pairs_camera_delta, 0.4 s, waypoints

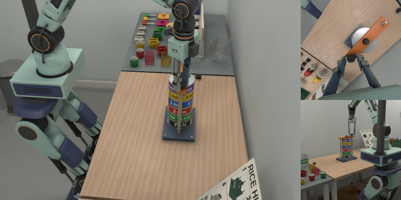R 109 -62 1095, 2 77 64, 63 -50 59, 39. Base. Camera 934, -2 -77 -64

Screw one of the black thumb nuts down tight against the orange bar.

grip=-39
